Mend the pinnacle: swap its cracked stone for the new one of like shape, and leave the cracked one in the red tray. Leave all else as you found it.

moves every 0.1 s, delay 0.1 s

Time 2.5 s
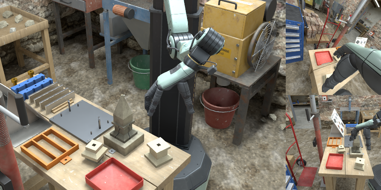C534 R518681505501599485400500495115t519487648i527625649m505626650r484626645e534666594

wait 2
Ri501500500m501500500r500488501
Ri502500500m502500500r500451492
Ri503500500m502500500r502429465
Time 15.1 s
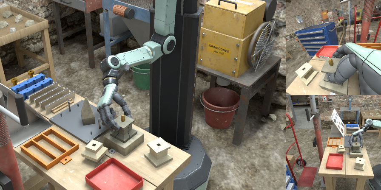C534 R474726547556569453436500423054t517520648i531597650m508590649r486549575e518695662

R499465500r500501497
R499463500
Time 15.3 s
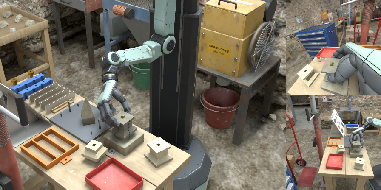C534 R474720547556569453436500423054t518519649i531596650m508589649r486549573e518695662

R499464500r500501497
R499465500
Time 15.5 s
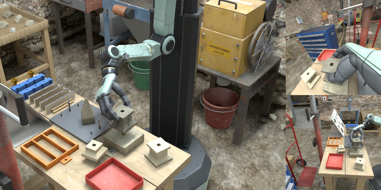C534 R474713547555569453436500424054t518520649i531597650m508589649r486549571e517695661

R499466498500500499500
R498470487500503499500r500501498
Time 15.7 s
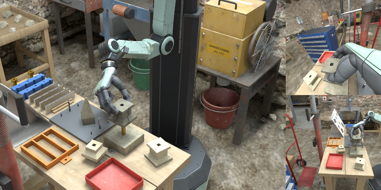C534 R474705547555569453435500424054t518520649i531597650m508589649r486550569e516694659

R498477473500506500500
R497493461500506500500
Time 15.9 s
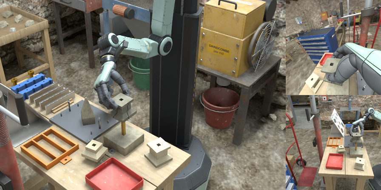C534 R473699545555568452434500425054t518520649i531597650m508589649r486550569e513694656

R496509454499506500500
R495516452499506500500
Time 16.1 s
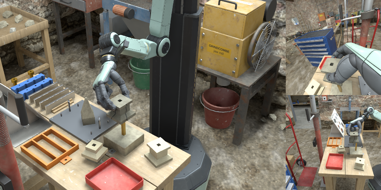C534 R473697536553569450430501428054t519520649i531597650m508589649r486551567e511693652

R495517453500506500500
R495517453500506501500
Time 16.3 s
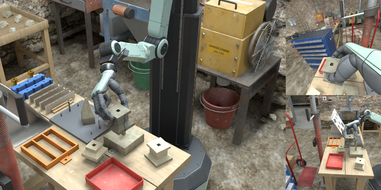C534 R472701525551568447428501431054t519520649i531597650m508589649r486551567e508692646

R495518453499507501500
R496519454499507500500
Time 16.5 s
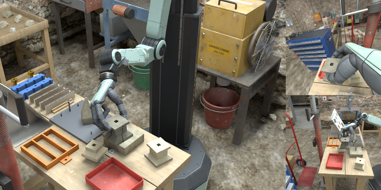C534 R471705514548568446425501434054t519520649i531597650m508589649r486551567e506691640

R496522456500507500500
R496530464500507501500
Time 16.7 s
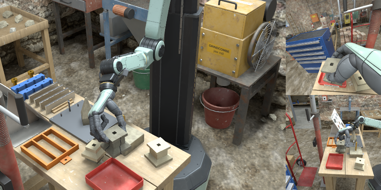C534 R470709504546568443422501438054t519520649i531597650m508589649r486551567e504689633

R498537474499507501500
R499534486499506501500t507538490r500501500
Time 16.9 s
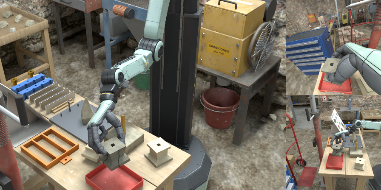C534 R469716495543568441419501441054t519520649i531597650m508589649r486551567e503686627

R499525495500504501500
R499512500
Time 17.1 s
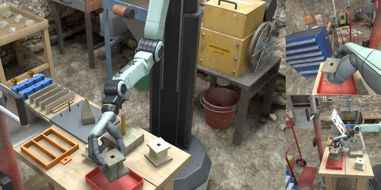C534 R469724491541568439417501445054t519520649i531597650m508589649r486551567e503685624

R500503502
R500499502500501500500
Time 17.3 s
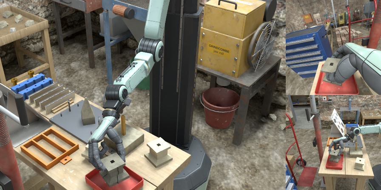C534 R468727490540568439416500446054t520520649i530597650m508589649r486552567e503685624

hold
hold
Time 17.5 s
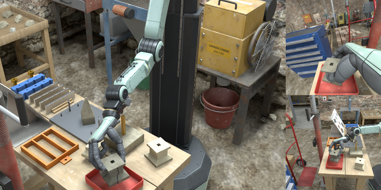C534 R468728491539568438415500447054t520520649i530597650m508589649r486552567e503685624

R500507501499500502500
R500516502498500503500
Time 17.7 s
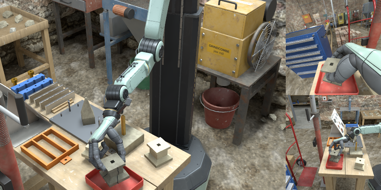C534 R468727491539568438415500447054t520520649i530597650m508589649r486552567e503685624

R500519503499500503500t504539490
R500514502499500503500
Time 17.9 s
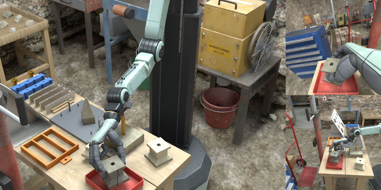C534 R468731491537569438415498447054t520520649i530597650m508589649r486552567e504685624

R500511501
R500508501
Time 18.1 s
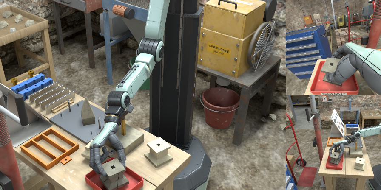C534 R468735491536569437416495447054t520520649i530597650m508589649r486552567e504685624

R499503501
hold
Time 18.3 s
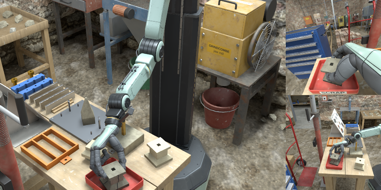C534 R468737491536569437416495447053t520520649i530597650m508589649r486552567e504685624

R500500501
hold
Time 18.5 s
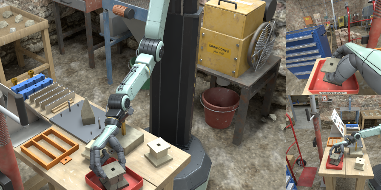C534 R468737491536569437416495447053t520520649i530597650m508589649r486552567e504685624

R501501500t503529493i499481497m500488496
R500500500t501510499i500494500m500496499
R500499500t500499500i500501500m500501500
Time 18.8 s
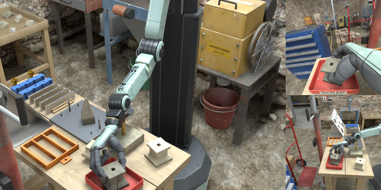C534 R468738491536569437416495447053t520520649i531597650m508588649r486552567e504685624

hold
Ri500501500m500501500
Rt501500500i500501500m500501500
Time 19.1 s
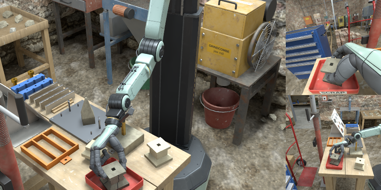C534 R468737491536569437416495447058t520517649i531598650m508590649r486552567e504685624

Rt501498500i500503500m500503500
Rt500493500i500507500m500510500r500498503
Rt500490500i500509500m500513501r500497507
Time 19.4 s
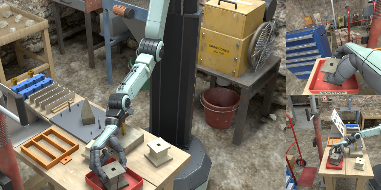C534 R468737491536569437416495447061t520516649i531600650m508592649r486552567e504685624

Rt500489500i500510500m500513501r500497508
Rt500494500i500506500m500507500r500498508
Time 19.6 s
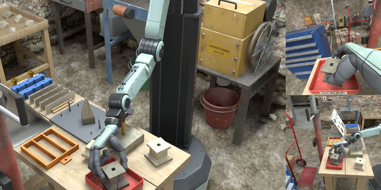C534 R468737491536569437416495447075t520510649i531606650m508601650r486549572e504685624

Rt500498500i500502500r500499506
R499496503t500498500i500502500m500503500
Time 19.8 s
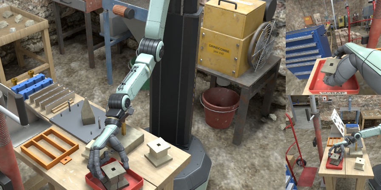C534 R468737491536569437416495447083t520505649i531611650m508606650r486548577e504685624

R496487509t500495500i500505500m500507500
R496479517t500491500i500509500m500510500
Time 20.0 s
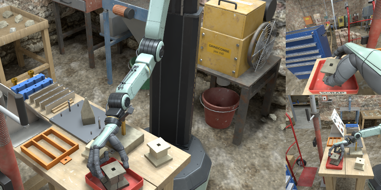C534 R468736492536569437416495447085t520505649i531611650m508607650r486548579e504685624

R504474525t500489500i500510500m500511500
R515475531501499499500t500489500i500509499m500511500
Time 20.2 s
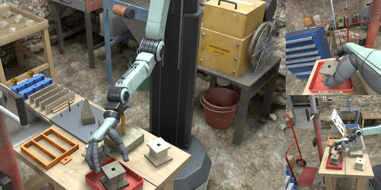C534 R467731497535569437415495447098t520499649i531618650m508614650r486548579e505687628

R526482534m500507500
R534488533501498499500i500501500
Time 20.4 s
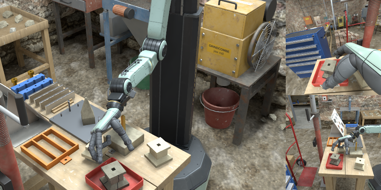C534 R471725504536569438416496447112t519491649i531624650m508620650r486548579e508690635

R538491533501498499500
R537490533501498499500i500498501
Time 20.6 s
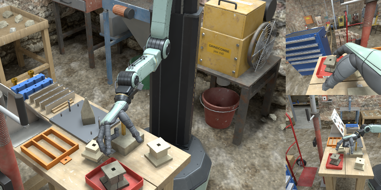C534 R479723511537570439416496446114t520490648i531624650m508622650r486548579e512692644

R537490534
R538491533501498499500
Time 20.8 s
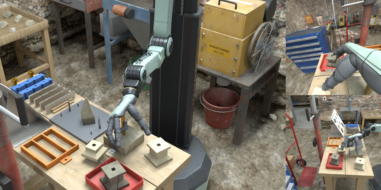C534 R487720519537570439416497445113t520490648i531623650m508622650r486548579e516694652

R537494533502498498500
R532499529
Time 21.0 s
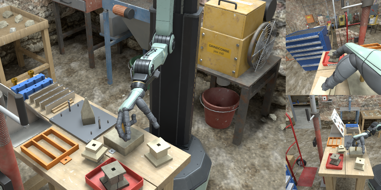C534 R495718526538571440417498445112t520490648i531621651m508622650r486548579e519695660

R521510518
R511516508
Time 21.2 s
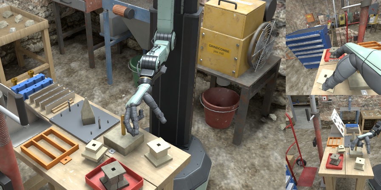C534 R501719532539571441417499444112t520490648i531621651m508622650r486548579e521694667

R504511502501499499500
hold
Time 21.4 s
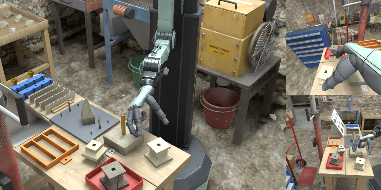C534 R503722534539571441417499444112t520490648i531621651m508622650r486548579e521694670

R500500500500499500500
hold
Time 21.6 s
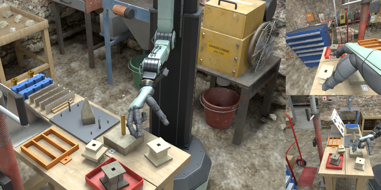C534 R503723533540571442417500444112t520490648i531621651m508622650r486548579e521694670

hold
R504508495t500504500i500501499m500498500
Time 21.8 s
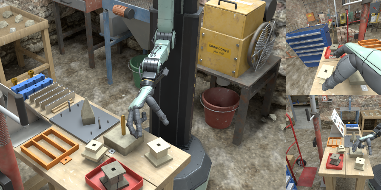C534 R503723534540571442418500443112t520490648i531621651m508622650r486548579e521694670

R507517489t500508500i500497499m500494500
R510525485t500510500i500494499m500491500
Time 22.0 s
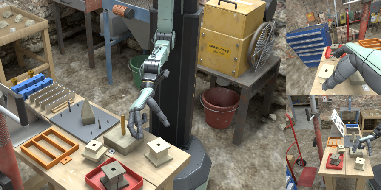C534 R504725532540571442418500443109t520492649i531619651m508621650r486548579e521694670

R512528484t500511500i500493499m500489500
R510524486500500499500t500511500i500492499m500489500
